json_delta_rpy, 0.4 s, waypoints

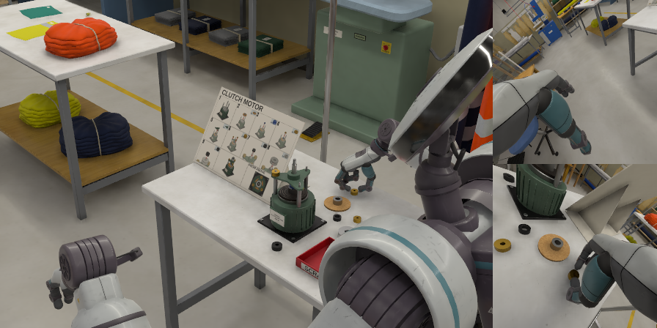R 764 -671 772, -1 0 -100, 82 58 -1, 13, tips 24 34 133, 27 77 135, 9 56 78. L 635 436 1001, 0 0 -100, -100 0 0, 119, tips 21 13 152, 30 -130 154, 6 -130 154. Base. Camera -319 856 1924, 63 -60 -49, -69 -73 0

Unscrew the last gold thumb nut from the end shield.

{"right": {"position": {"x": 0.5, "y": 4.8, "z": 99.0}, "rotation": {"roll": -0.2, "pitch": 0.1, "yaw": -14.8}, "grip": 0.29, "thumb": {"thumb_x": -1.6, "thumb_y": -15.6, "thumb_z": 9.9}, "index": {"index_x": -3.2, "index_y": 18.0, "index_z": 5.6}, "middle": {"middle_x": 0.0, "middle_y": -2.1, "middle_z": 12.8}}, "left": {"position": {"x": -0.6, "y": 0.2, "z": 0.3}}, "base": {"forward": -0.1, "left": 0.0, "turn_left": 0.0}}
